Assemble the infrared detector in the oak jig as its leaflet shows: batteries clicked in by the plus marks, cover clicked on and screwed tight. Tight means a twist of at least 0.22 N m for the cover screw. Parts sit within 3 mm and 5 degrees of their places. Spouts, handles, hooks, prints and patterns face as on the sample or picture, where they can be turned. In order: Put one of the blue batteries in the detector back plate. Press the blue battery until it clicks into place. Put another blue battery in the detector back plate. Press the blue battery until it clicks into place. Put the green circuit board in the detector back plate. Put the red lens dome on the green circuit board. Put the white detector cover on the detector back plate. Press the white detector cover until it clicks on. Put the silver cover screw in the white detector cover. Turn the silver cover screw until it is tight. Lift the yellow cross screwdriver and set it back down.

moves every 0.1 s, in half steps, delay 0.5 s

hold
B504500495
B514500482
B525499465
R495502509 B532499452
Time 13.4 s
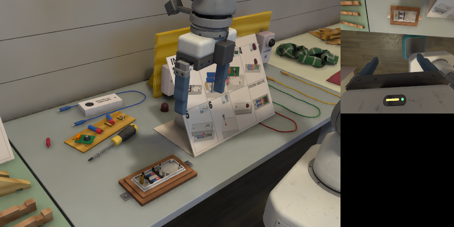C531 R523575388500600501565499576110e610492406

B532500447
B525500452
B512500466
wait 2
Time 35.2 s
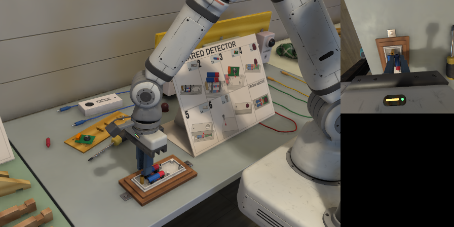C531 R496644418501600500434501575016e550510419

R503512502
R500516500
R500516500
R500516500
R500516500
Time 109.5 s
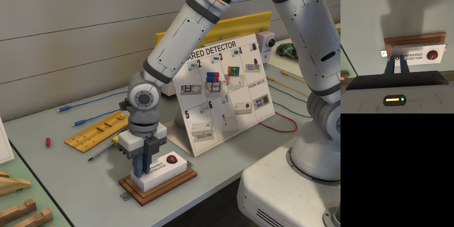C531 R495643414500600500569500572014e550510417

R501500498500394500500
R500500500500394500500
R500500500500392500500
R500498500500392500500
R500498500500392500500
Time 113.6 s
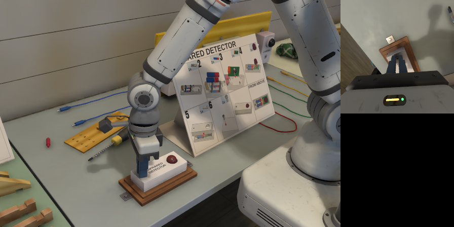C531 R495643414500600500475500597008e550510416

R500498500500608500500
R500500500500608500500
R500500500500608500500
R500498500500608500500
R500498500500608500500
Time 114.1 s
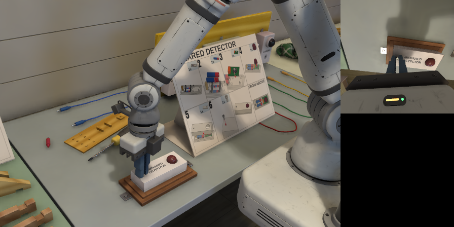C531 R495643414501600500567499574008e550510416

R500498500500604500500
R500500500500586500500
R500500500500562500510
R500500500502534501506
hold
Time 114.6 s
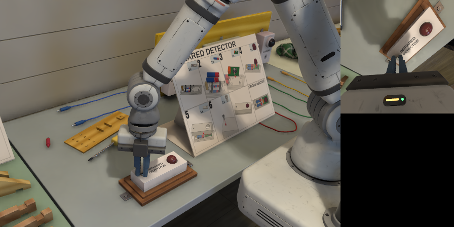C531 R495643414501600500597499476008e550510417

R500498500500502500500
hold
hold
hold
hold
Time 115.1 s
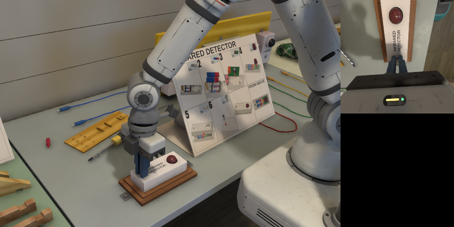C531 R495643414500600500568500427007e550510416

hold
R500496500
R500484500e500484500
R500468500e500468500
R500454500e503456500
R502450501e507454500
R500454500e504456501
R500458500e500458500
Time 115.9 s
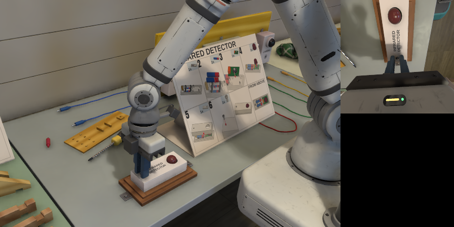C531 R495643414500600500568500426014e550510417

R500460500e498458499
R500456500e500456500
R500458500e500458500
R500466500e496462499
R500482500e491474499
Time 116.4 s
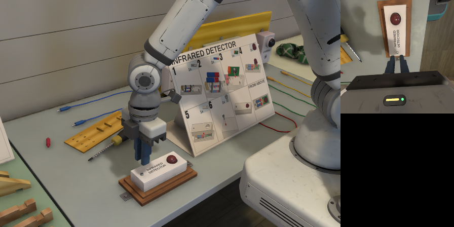C531 R495632414500600500568500426014e552500417

hold
hold
hold
hold
R491502513498500503533
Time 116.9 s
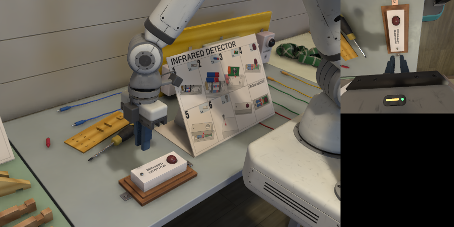C531 R495621414500600500568500426014e551489417

R479506529492498507500
R459512557487494511500
R442518579483490517500
R429520597479488519500
R425522603476488522500
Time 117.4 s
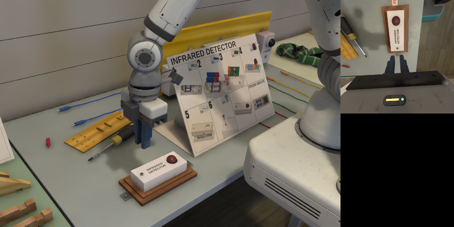C531 R495621414500600500568500426014e550487417

R421522605478488523500
R426522605477486525500
R444522600468484526500
R471520598462482529500
R515518585452478535500
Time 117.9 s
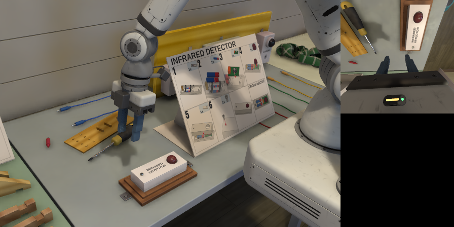C531 R483624429490599487572498431047e544492429

R550518567447476538500
R558528550454478533500
R546540531466484522500
R527544514482490511500
R512536504494496505500
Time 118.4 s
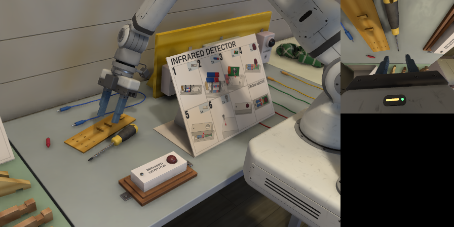C531 R467630457472587458581498441047e537508455

R503520500
hold
hold
R501500498
hold
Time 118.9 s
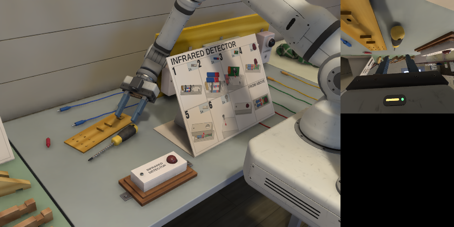C531 R478639469464558427590500456047e538527479

hold
hold
R500508497
R499516494
R499522494
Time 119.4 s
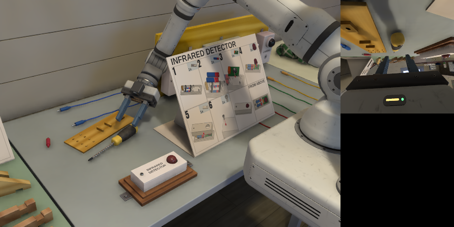C531 R479641469464557427590500456047e538529480

R501522496
R501522498
R500522500
R500522500
R500524500
R500522500
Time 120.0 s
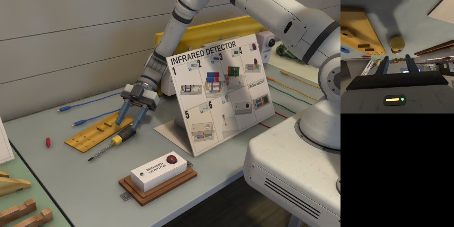C531 R478645468464557427590500456047e537531480

R500518500
hold
hold
hold
R502500501500500500492
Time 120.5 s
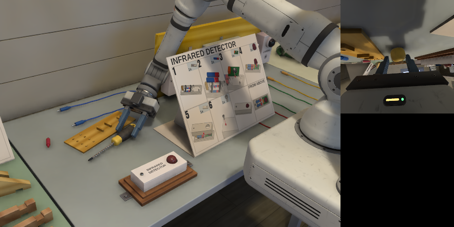C531 R478651467464557426590500456047e535536481

hold
hold
R501498498500500500492
hold
R501500498500500500492
hold
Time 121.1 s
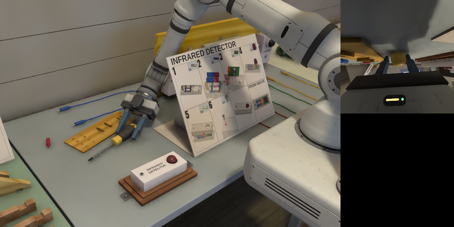C531 R479653468464557427590500456045e535538481

R500500500498500499492
hold
hold
R498484499
R500464497502498501500
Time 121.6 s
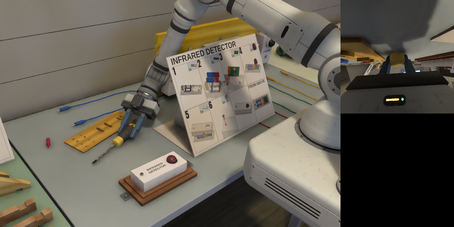C531 R479653468464557427590500456033e535538481

R503438492505488504500
R507424488508474506500
R510430480513456512500
R514446471518442516500
R515456469521434518500
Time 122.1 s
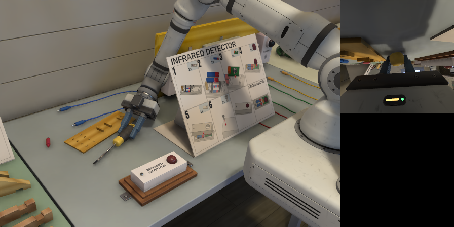C531 R479652468464557426590499456033e535538481

R515460469521430518500
R515460469520430520500
R514460471520430520500
R514460473523432519500
R513462475523432519500
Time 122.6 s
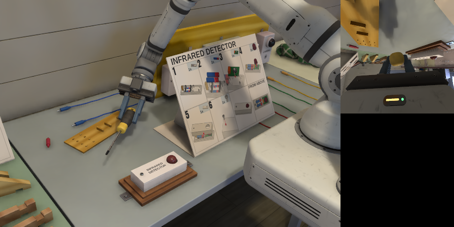C531 R481636463481563424598511485033e536525474

R512462477520432520500
R510460475519430519500
R510458475517430520500
R509458474515430521500
R509458474509430521500
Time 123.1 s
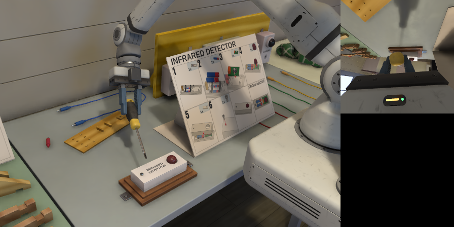C531 R485625456515577438584524549033e534515460

R507458473506430522500
R506458472503430520500
R505456469499428519500
R505458469494428518500
R505458469491428519500
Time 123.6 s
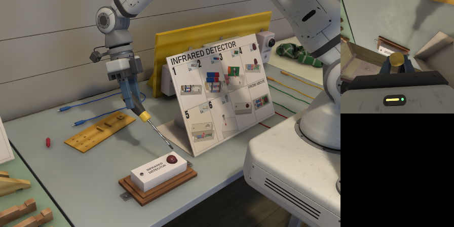C531 R488614449530591470525523594033e539500442

R504458468488428516500
R505458466484430515500
R506458465479430512500
R506458465477428511500
R506460465477430508500
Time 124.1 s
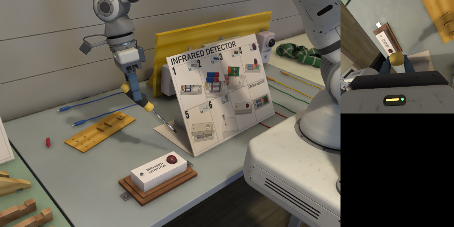C531 R489603441525596489457522588033e548490432

R506460465474430506500
R508460466470430503500
R509460467470430503500
R510462465469432502500
R510460465470432500500
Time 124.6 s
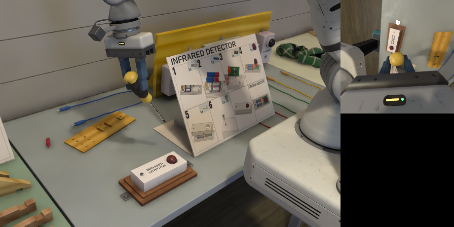C531 R490592432521597487411524538033e555484428

R510462465470430500500
R509460467470430503500
R511460468470432503500
R511464471472434502500
R508482476476444500500
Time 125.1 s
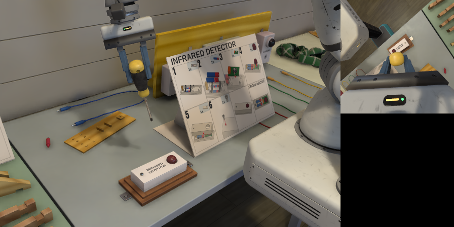C531 R492583424528593478405524478033e557483426

R506504482483458500500
R503522490490476500500
R502528497494490501500
R502520501
hold
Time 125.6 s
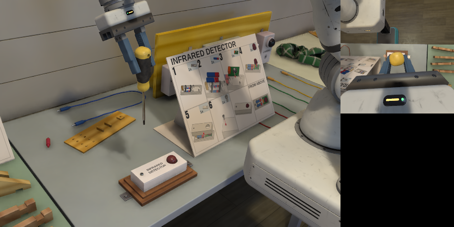C531 R495572415542587476438508422033e555484423

hold
hold
R500500500
hold
hold
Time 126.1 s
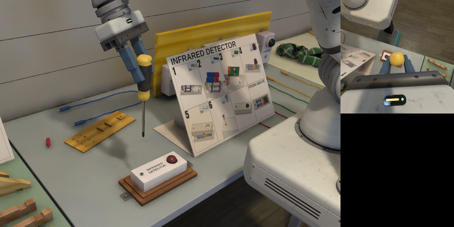C531 R496577413547585477456500410033e552486422

hold
R500502500
R500514500e501516498
R500530500e501534498
R500544500e500544500
R500552500e496546499
R500552500e496544499
R500542500e498542499
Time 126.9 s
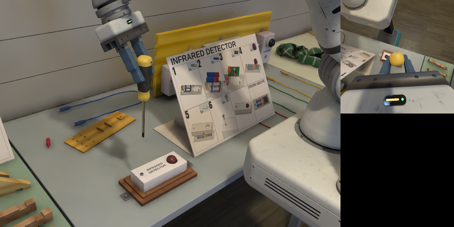C531 R496577413547585477456500410033e552486422

R500538500e501540498
R501538498e501540498
R500538500e501540498
R500530500e504538498
R500516500e506528499
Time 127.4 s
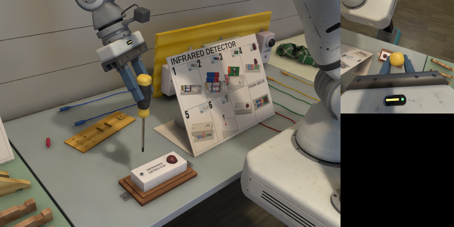C531 R496589413547585477456500410033e551497422

hold
hold
hold
hold
R500508500
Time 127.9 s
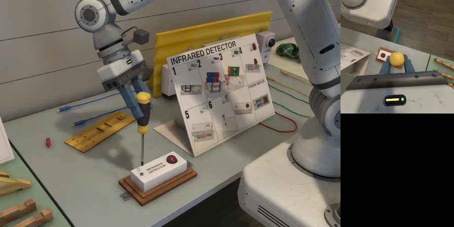C531 R496599413547585477456500410033e551508422

R499514502
R498520503
R497520500
R500514500
R501508498
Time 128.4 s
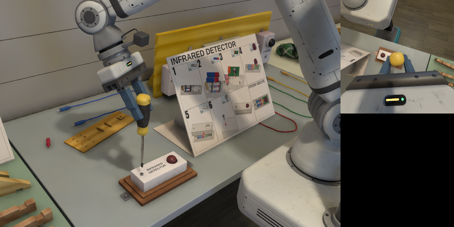C531 R496599413547585477456500410033e552509422

R503504500
R503504500
R503506500
R500508500
R500510500
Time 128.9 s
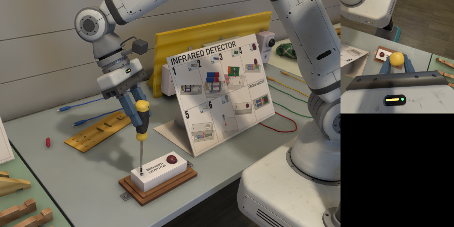C531 R495604413547585477456500410033e550510422

R500512500
hold
hold
hold
R500514500502516501500
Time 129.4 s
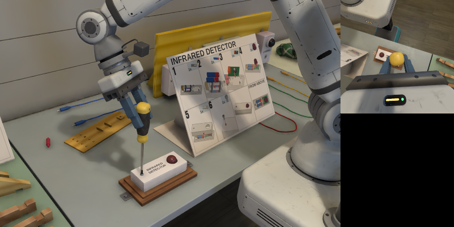C531 R496604413547585477456500410033e550511423

R498514499502532501500
R498512499502540501500
R498512499503540500500
R498512499502540501500
R497512500502542501500
R497512500500542500500
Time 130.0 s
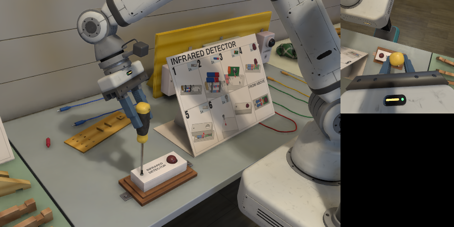C531 R496605413545585473449500414033e550510423

R497512500503538500500
R498512499503524500500
hold
hold
R500512500502516501500
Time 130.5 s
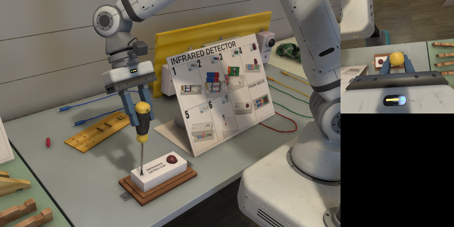C531 R495605413533585459421500438033e554508426

R497512500502534501500
R497512500502540501500
R497512500503540500500
R497510500503542500500
R497510500503542500500
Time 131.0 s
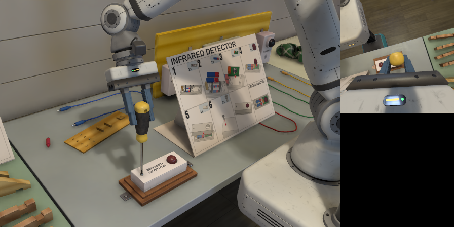C531 R495605413525585454411501454033e558506428

R497510500503540500500
R496510502503538500500
R499510502502526501500
R499510502502512501500
hold
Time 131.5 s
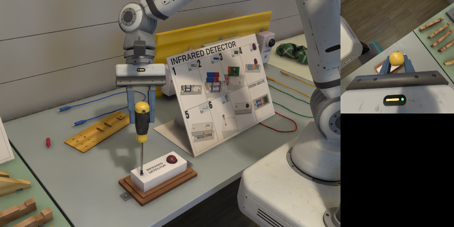C531 R495605413508585448401501485033e564503428

hold
hold
R497510500502520501500
R496510499503536500500
R497510500502542501500
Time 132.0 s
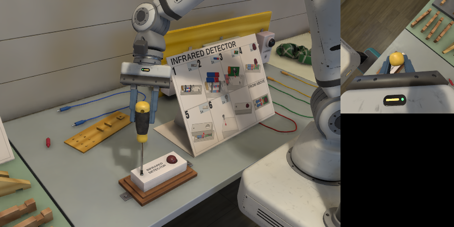C531 R495605413498585447400501506033e569500428

R496510499502542501500
R494508501500530503500
R496508499500516503500
hold
hold
R498506499502494501500
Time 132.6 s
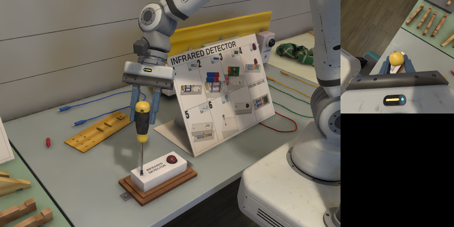C531 R495605413489586449403501523034e573499427

R502506501500484500500
R502504501500486500500
R502502501
R501498498503498500500
R501494498
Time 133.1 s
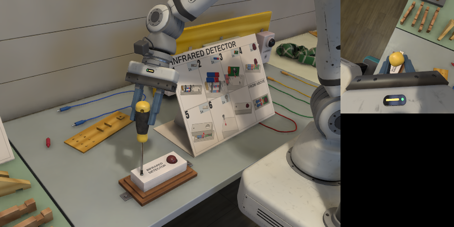C531 R494605413483586451406501534034e576498427

R500492500
R500492500
hold
R500498500
hold
